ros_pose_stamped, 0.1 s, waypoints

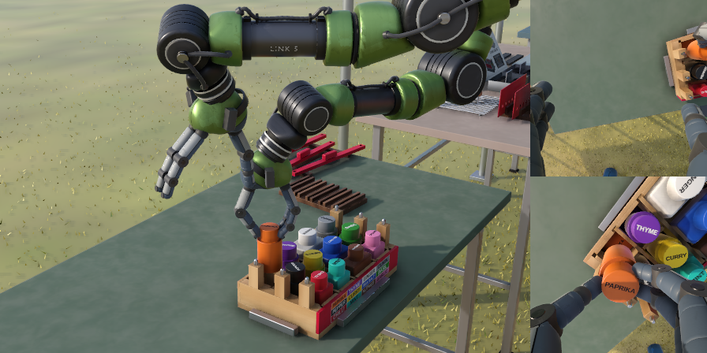R 620 -36 937, -3 0 -100, -100 2 3, 26, tips 0 -22 145, 12 22 146, -12 21 147. L 737 89 1092, 17 -3 -99, -92 -36 -15, 126, tips 0 75 145, 12 -74 147, -12 -74 147. Base. Camera 829 1111 1529, -16 -91 -39, -98 18 -1
right_pose: {position: {x: 0.6198, y: -0.0357, z: 0.9375}, orientation: {x: 0.700, y: -0.714, z: -0.010, w: 0.012}}
right_gripper: {position: 0.0263}
right_thumb: {thumb_x: 0.0000, thumb_y: -0.0221, thumb_z: 0.1448}
right_index: {index_x: 0.0115, index_y: 0.0217, index_z: 0.1465}
right_middle: {middle_x: -0.0115, middle_y: 0.0210, middle_z: 0.1466}
left_pose: {position: {x: 0.7366, y: 0.0892, z: 1.0915}, orientation: {x: -0.820, y: 0.566, z: -0.077, w: 0.038}}
left_gripper: {position: 0.1261}
left_thumb: {thumb_x: 0.0000, thumb_y: 0.0752, thumb_z: 0.1454}
left_index: {index_x: 0.0115, index_y: -0.0741, index_z: 0.1465}
left_middle: {middle_x: -0.0115, middle_y: -0.0741, middle_z: 0.1465}
base: {forward: 0.0000, left: 0.0000, turn_left: 0.000}

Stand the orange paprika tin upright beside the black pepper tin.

right_pose: {position: {x: 0.6190, y: -0.0372, z: 0.9066}, orientation: {x: 0.698, y: -0.716, z: -0.009, w: 0.010}}
right_gripper: {position: 0.0117}
right_thumb: {thumb_x: 0.0000, thumb_y: -0.0006, thumb_z: 0.1365}
right_index: {index_x: 0.0115, index_y: 0.0048, index_z: 0.1405}
right_middle: {middle_x: -0.0115, middle_y: 0.0034, middle_z: 0.1407}
left_pose: {position: {x: 0.7361, y: 0.0891, z: 1.0917}, orientation: {x: -0.819, y: 0.569, z: -0.072, w: 0.038}}
base: {forward: -0.0001, left: -0.0001, turn_left: 0.001}
